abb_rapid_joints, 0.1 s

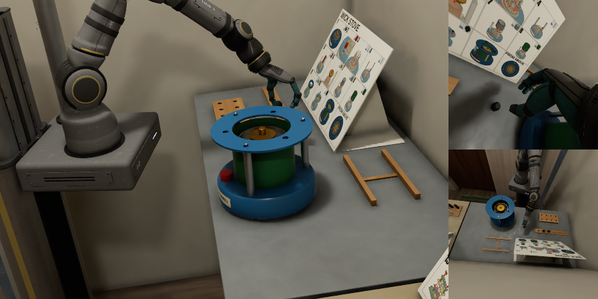R joints -34 27 -5 105 -51 27 82, 515 196 132, 0 0 -100, 98 -18 0, 35, tips 13 16 104, 20 63 105, 6 63 105. Torso joints 566. Base. Camera 616 -1187 734, -17 87 -46, 98 14 -10
MoveAbsJ [-34.4,27.5,-5.2,105.0,-50.9,27.3,82.5], vmax, fine, tool0;
g_MoveTo 34.7;
Set_thumb [13.0,15.7,104.5];
Set_index [19.6,63.2,105.0];
Set_middle [5.6,62.8,105.1];
Set_torso [566.2];
Set_base [0.0,0.0,0.0];

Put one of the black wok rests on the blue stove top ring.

MoveAbsJ [-38.0,32.6,-9.3,105.5,-56.2,22.7,90.6], vmax, fine, tool0;
g_MoveTo 34.6;
Set_thumb [12.9,15.8,104.5];
Set_base [-0.2,0.1,0.0];
